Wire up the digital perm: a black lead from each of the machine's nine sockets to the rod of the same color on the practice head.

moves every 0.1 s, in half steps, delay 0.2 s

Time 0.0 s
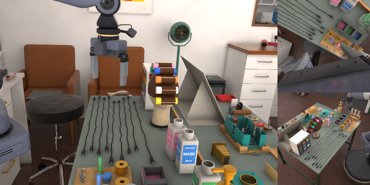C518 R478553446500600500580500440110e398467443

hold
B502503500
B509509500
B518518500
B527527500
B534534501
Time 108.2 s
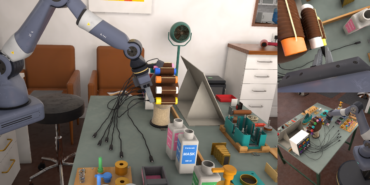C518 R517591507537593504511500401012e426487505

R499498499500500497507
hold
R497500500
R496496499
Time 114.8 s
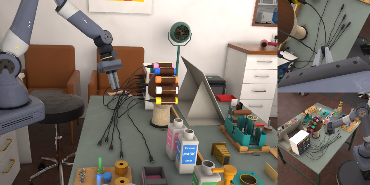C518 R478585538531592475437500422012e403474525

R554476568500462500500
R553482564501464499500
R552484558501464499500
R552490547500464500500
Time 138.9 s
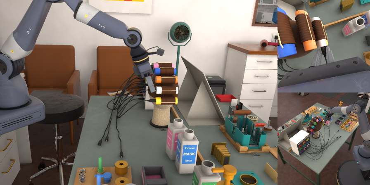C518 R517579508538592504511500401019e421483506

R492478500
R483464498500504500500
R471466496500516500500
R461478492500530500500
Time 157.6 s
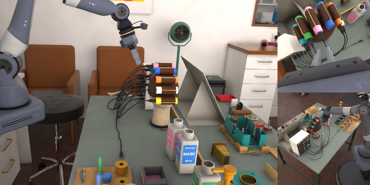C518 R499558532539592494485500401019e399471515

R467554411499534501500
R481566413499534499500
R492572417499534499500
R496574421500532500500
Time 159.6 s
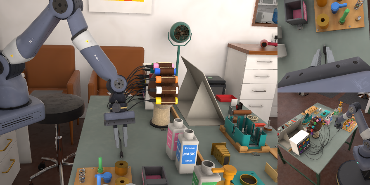C518 R488621463512592463404500470019e434497493

hold
hold
R499498501
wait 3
R499518499500516500500
R499538499500530500500
R499542501499526501500
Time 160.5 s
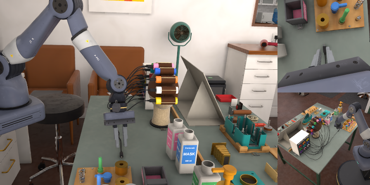C518 R488621463512592462404501472019e435498493

R499530501499516501500
R499516501500508500500
hold
hold
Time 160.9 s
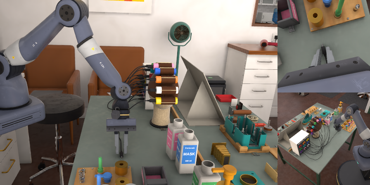C518 R488629463504592461401500488019e440504494

R500500500500500500481
hold
hold
R497498500
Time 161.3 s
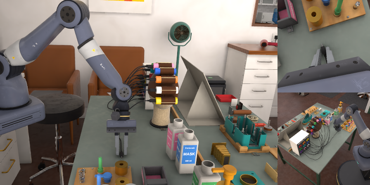C518 R488630463504592461401500489012e440504494

hold
hold
hold
R500476503500484500500
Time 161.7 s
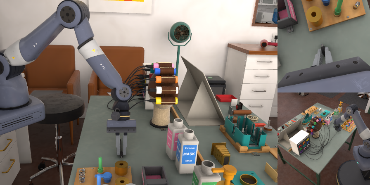C518 R488630463504592461401500489012e440504494

R502450507500468500500
R502428521501462499500
R505418537500462500500
R510412552500462500500
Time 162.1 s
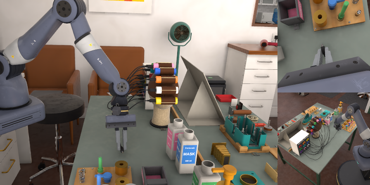C518 R489621465512592462405500470012e434496495

R513412560500462500500
R512416562500464500500
R512414565500464500500
R512416565501464501500
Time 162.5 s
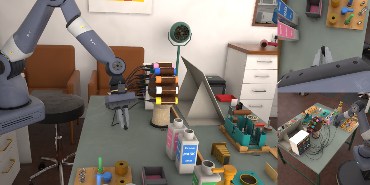C518 R491599479523592467419500442012e422484501

R515414564501462501500
R513414563500462500500
R512416565500464500500
R513420569500464500500
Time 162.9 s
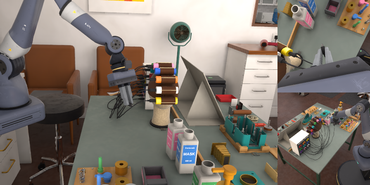C518 R494581493531592475438500422012e410476506

R516424574501462501500
R517436583501462501500
R519450587501462499500
R525462582501462499500
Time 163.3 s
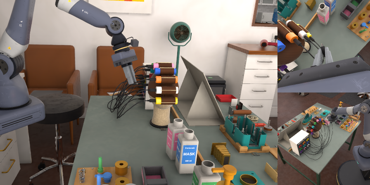C518 R497567507535592483459499409012e403472510

R529476569500462500500
R536490546500462500500
R537500525500466500500
R525504509500478500500
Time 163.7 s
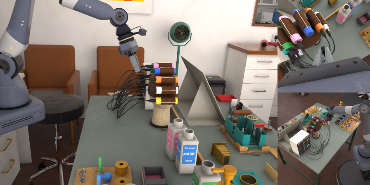C518 R503562522539592494486499401012e404473513

R509502502501492499500
hold
R499498499
hold
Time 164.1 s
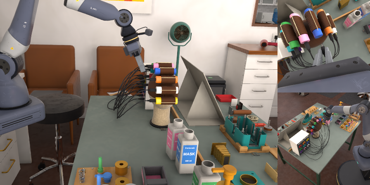C518 R507562524539592498496500400012e407474513

hold
R514500496500484500500
R528500493501470501500
R529500494501478501500
R523498499500492500500
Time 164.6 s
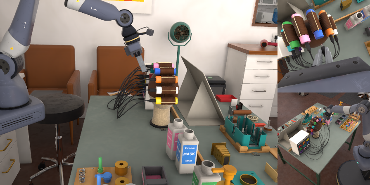C518 R510562523539592503507500400012e409475512

R519498503
R517498502
R517500499
R521500500
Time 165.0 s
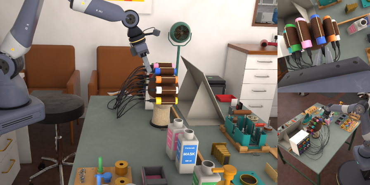C518 R514562523538592504510500401012e413478512

R526500502
R530500500
R524500500
hold
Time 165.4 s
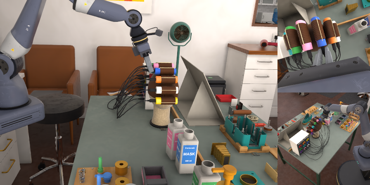C518 R515562523536593504510500401012e415479512

hold
R511500499
R500500497501500493510
R499500499500500494507
R496500499
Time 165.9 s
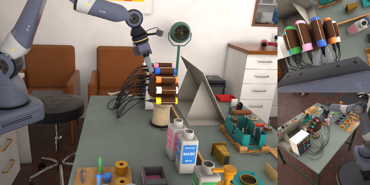C518 R516562523537593504511500401018e415479512

hold
R496494499
R493478499
R483462498500500500511
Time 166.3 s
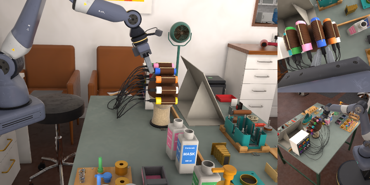C518 R516562523538592504510500401019e414478512

R470458494
R457462491
R440462483
R425466475
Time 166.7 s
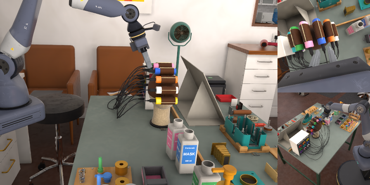C518 R510554522539592504511500401030e407474511

R421468471
R421470471
R428474475
R438480479
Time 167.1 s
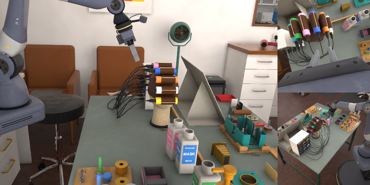C518 R495548517539592504511500401030e390468508

R450484484
R461486486
R478492491
hold
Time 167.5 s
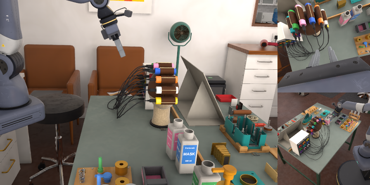C518 R482543512539592504510500401030e378465507

R500500500
hold
hold
hold
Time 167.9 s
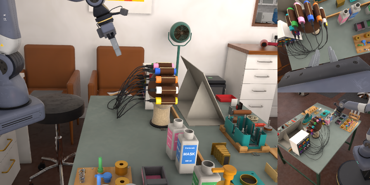C518 R481543512538592504510500401030e377465507

hold
hold
hold
hold
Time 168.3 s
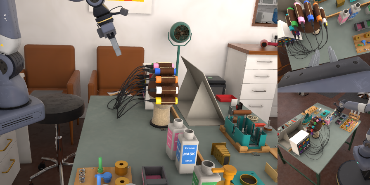C518 R481543512538592504510500401030e377465507

hold
hold
hold
hold
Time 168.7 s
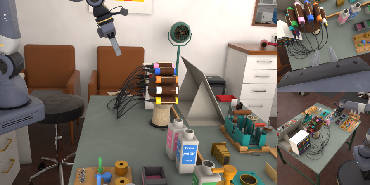C518 R481543512538592504510500401030e377465507

done
